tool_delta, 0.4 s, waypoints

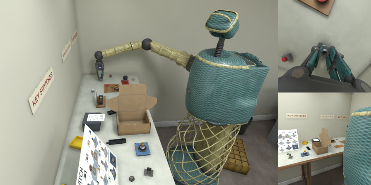R -359 806 1673, 0 100 0, -95 0 -32, 22. Base. Camera 850, 3 50 86, 100 -5 0

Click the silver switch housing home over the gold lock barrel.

R500500486500500500491 B500500500
